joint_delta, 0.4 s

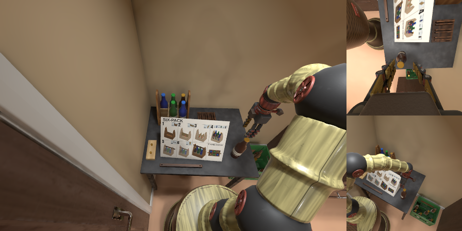R joints 40 0 33 102 1 46 -119, 404 -303 1065, 0 1 -100, 98 -20 0, 56. Torso joints 280. Base. Camera 48 175 1764, 60 -11 -79, -18 -98 0

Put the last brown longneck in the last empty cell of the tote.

R530516522506490456476500 B500500500
